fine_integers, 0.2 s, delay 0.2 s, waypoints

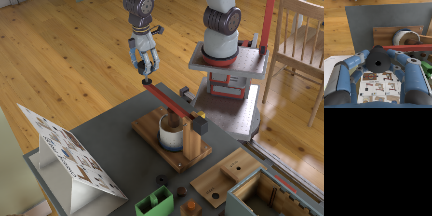R 709 -205 293, 0 0 -100, 58 82 0, 37, tips 19 -26 145, 18 27 146, -18 27 146, -18 -26 146. Base. Camera 1705 223 1087, -69 -26 -68, -30 95 -5
70868,-20515,29328,9498,29913,25,3697,1909,-2611,14543,1842,2687,14570,-1842,2677,14577,-1842,-2620,14571,0,0,0

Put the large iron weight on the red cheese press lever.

70868,-20515,25828,9340,29812,-25,2278,1763,0,13442,2042,-1214,12769,-1642,-1223,12776,-1642,1280,12772,-34,-47,6
